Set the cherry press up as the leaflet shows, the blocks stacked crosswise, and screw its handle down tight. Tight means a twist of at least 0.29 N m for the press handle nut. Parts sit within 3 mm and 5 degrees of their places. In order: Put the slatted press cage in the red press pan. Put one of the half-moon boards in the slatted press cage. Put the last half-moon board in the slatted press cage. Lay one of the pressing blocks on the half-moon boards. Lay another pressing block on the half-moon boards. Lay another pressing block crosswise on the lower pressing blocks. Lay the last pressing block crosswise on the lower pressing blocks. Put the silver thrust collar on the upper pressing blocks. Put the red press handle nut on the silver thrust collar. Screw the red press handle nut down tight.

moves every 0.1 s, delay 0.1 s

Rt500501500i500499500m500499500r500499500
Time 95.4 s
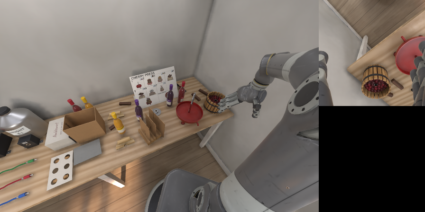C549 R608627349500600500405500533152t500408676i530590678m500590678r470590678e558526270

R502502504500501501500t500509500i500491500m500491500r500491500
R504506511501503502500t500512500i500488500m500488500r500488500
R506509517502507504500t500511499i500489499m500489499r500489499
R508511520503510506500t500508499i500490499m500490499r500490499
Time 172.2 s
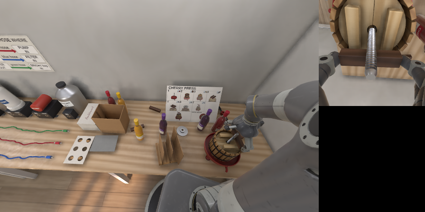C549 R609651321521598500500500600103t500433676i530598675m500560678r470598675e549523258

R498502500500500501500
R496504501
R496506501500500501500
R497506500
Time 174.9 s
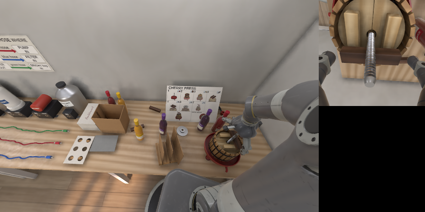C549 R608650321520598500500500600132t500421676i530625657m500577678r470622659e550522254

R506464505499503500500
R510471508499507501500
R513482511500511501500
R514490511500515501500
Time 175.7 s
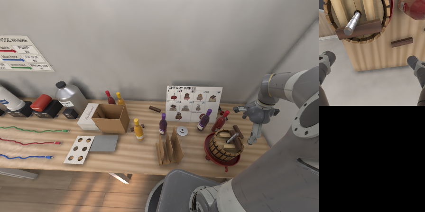C549 R617635329516599494537500593132t500421676i530625657m500577678r470622659e548524266

R514506509501519501500e497509533
R513507509501518501500e498509530
R512507510501518501500
R512508510501518501500
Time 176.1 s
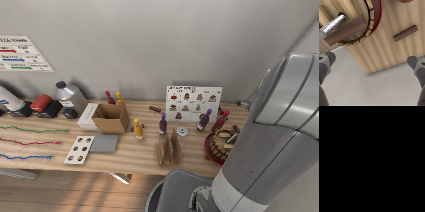C549 R622638333512599490559501581132t500421676i530625657m500577678r470622659e547529281

R512509509501518500500
R512509508501518500500
R512509508501518500500
R512509509502518501500
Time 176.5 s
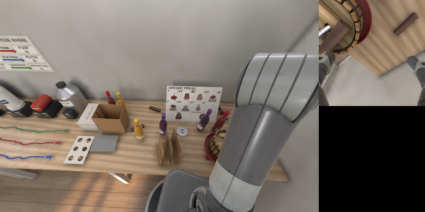C549 R628641337508599488579501561132t500421676i530625657m500577678r470622659e549534293

R511510509502518501500
R511510508501518500500
R511510508501518500500
R511510508502518500500
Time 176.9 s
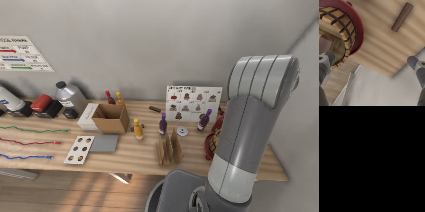C549 R632646340504599488593501536132t500421676i530625657m500577678r470622659e552540302

R511510508502518500500
R511510508502518500500
R511510509502518500500
R511510509501518499500
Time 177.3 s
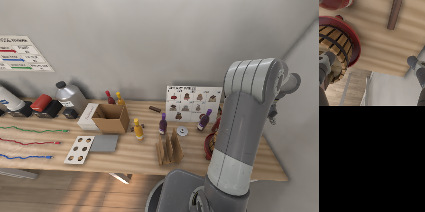C549 R638651345500599490600500505132t500421676i530625657m500577678r470622659e556547309

R511510508501518499500e505516517
R510510508502518500500e506516515
R511510508502518500500
R511510507502518499500
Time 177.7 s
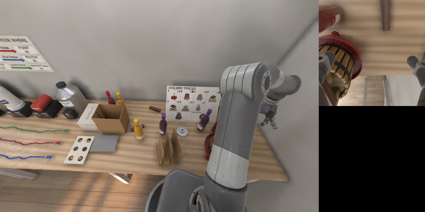C549 R643655348498600491597500476132t500421676i530625657m500577678r470622659e559554316

R511511508502518499500
R510511508501519499500
R510511508501519499500
R509512507502518499500
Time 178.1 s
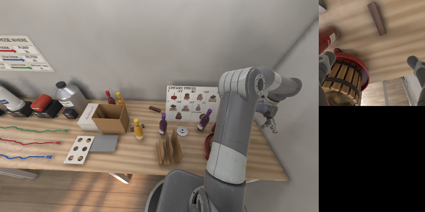C549 R647660352497600493588500453132t500421676i530625657m500577678r470622659e562561321

R509513506502518499500
R509513506501518499500
R508514506501518499500
R506514505501518499500
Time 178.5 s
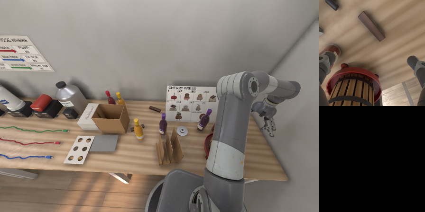C549 R651666355496600496569500427132t500421676i530625657m500577678r470622659e565568326

R506515504501518499500
R505515504501518498500
R504516503501518498500e496517510
R502516502501518498500
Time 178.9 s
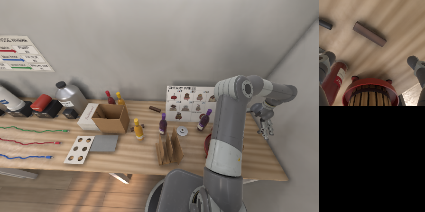C549 R653672357497600498549500413132t500421676i530625657m500577678r470622659e565575330

R501517501501518499500
R500517500501518499500
R500518500501517498500
R500518500500516498500
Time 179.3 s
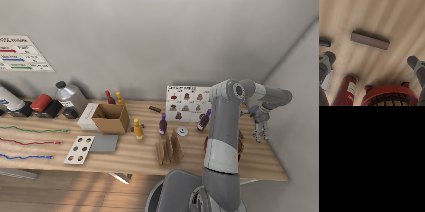C549 R654681357499600500519500402132t500421676i530625657m500577678r470622659e563582333

R500521500500512499500
R500525500500507499500
R500524499
R500519500500501500500
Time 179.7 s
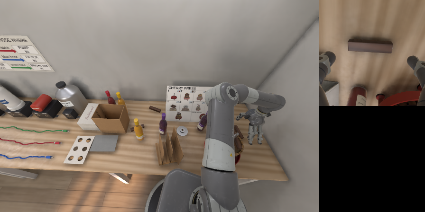C549 R654690357500600499507499400132t500421676i530625657m500577678r470622659e563588336

R500512500
hold
hold
hold
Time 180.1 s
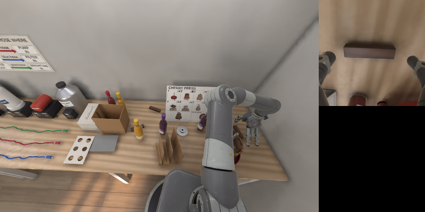C549 R654694357500600499506499400132t500421676i530625657m500577678r470622659e564590336

hold
R500503500t500504500m500497500r500502498
R499507501501499500500m500496500
R499511501t500504500
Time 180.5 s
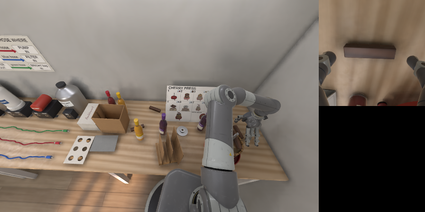C549 R653696357500600500507500400126t500425676i530625657m500574678r470621660e564591336

R500513500t500503500m500496500r500503497
R500513500m500496500e500510503
R500512500t500502500m500496500
R499509500t500502500m500496500
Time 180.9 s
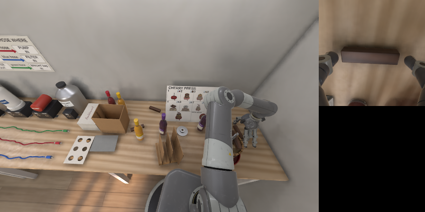C549 R653701357500600500507500400120t500427676i530625657m500570678r470621661e564594337

R500506500t500503500m500496500
R500504500m500496500
Rt500503500m500496500
Rt500503500m500496500
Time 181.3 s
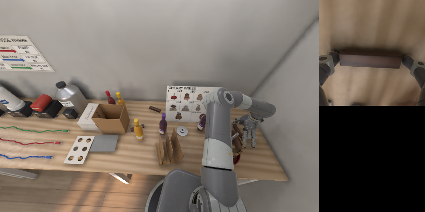C549 R653703357500600500507500400110t500431676i530625657m500564678r470621661e565595338

Rt500503500m500495500
Rt500504500m500495500
Rm500495500
Rt500504500i500499501m500493500
Rt500512501i500496504m500480500r500500499
R500498500t500521500i500493506m500467497r500497503
R500490500t500523500i500491507m500465497r500494505
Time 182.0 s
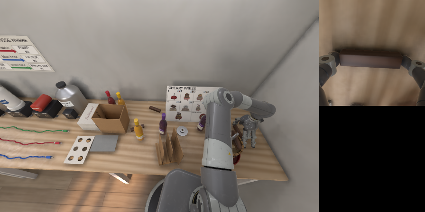C549 R653703357500600500507500400105t500432676i530623659m500560678r470618662e565595338

R500481500500498500500t500526499i500490507m500463495r500494505
R500473500500493500500i500494505r500493505
R500468500500489500500i500498502
R500468500500485500500r500496503
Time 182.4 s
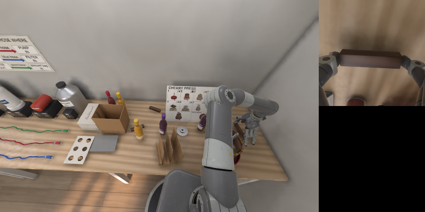C549 R653694357500600501514501401103t500434676i530608670m500560678r470611668e564587335

R500471500499483500500i500499500r500495503
R500472500499482500500
R500472500500482500500r500499501
R500472499500482501500r500497501e501482491
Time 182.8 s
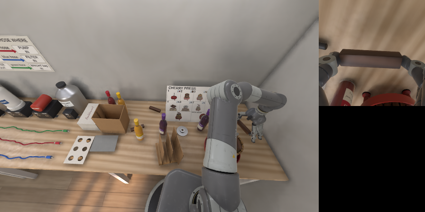C549 R653681357501600500540500408103t500434676i530603673m500560678r470606672e563577331

R500472499500482501500
R500472500500482500500
R499472500500482500500r500495502
R499472500499481500500r500494503
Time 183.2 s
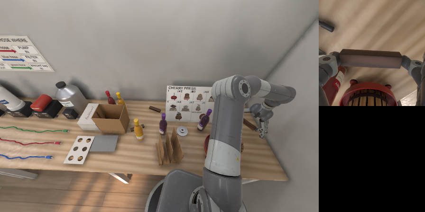C549 R653667357500600501566500425103t500434676i530602674m500560678r470602673e563569327

R499473499499481500500
R497473498500482501500r500495502
R495473497500483501500
R493473496500482500500
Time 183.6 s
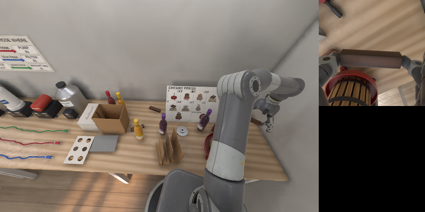C549 R652656357500600501583500444103t500434676i530602674m500561678r470596676e563560320

R491474495500482500500
R489475493499482500500
R487476492499482500500
R484478492500482501500
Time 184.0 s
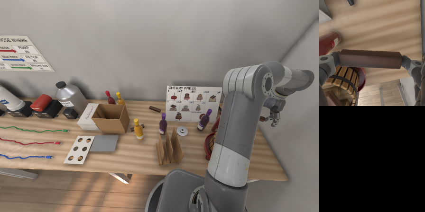C549 R648645354501600500595499470103t500434676i530602674m500560678r470594676e560550313

R483479491500482501500
R482481489499482500500
R480483489499482500500e487482480
R478486488499482501500e487483479
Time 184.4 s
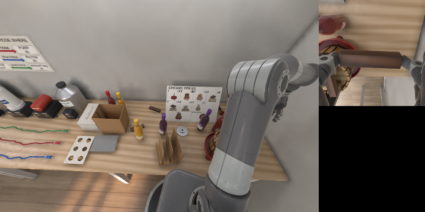C549 R640636350501600501600499497103t500434676i530602674m500560678r470594676e555541303

R478487487499482501500
R477489486499482501500
R476490486500482500500
R476492486500482500500
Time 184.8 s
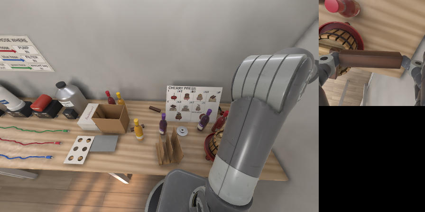C549 R629630343500600501596499529103t500434676i530602674m500560678r470594676e550533290

R476493486499482501500
R475494486499482501500
R475494486499482500500
R475494485499482500500
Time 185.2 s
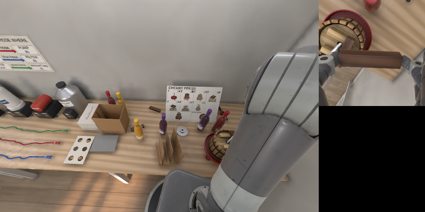C549 R619628338500600501586499552103t500434676i530602674m500560678r470594676e547526274

R475495485499482501500
R475496486499482501500
R475495486500481500500
R475495486500482500500
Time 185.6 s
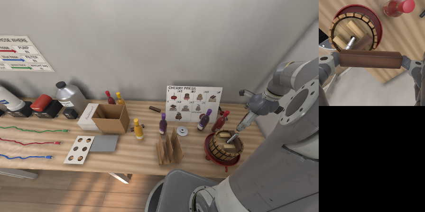C549 R608626331500600500568499574103t500434676i530602674m500560678r470594676e550523256

R475496485499482501500
R475499486499482501500
R475502486499482500500
R477508486499482500500
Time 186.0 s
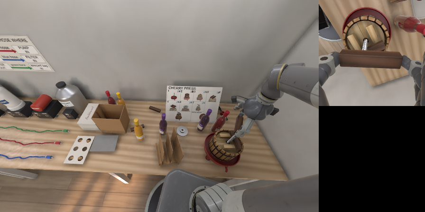C549 R597625325500600501544499590103t500434676i530602674m500560678r470594676e554522240

R481515488499482501500
R488521493499482501500e506501496
R494526497500482500500
R499531499500484500500
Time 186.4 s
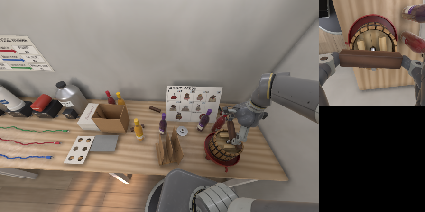C549 R590632321500600500517500599103t500434676i530602674m500560678r470594676e557523238

R502533500500487500500
R507531500500492500500
R510527499
R508521500501499500500
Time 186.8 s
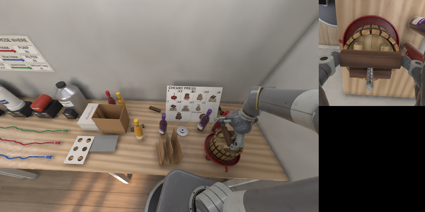C549 R592646320500600499500501600103t500434676i530602674m500560678r470594676e551522251

R505515500
R502507500
hold
hold
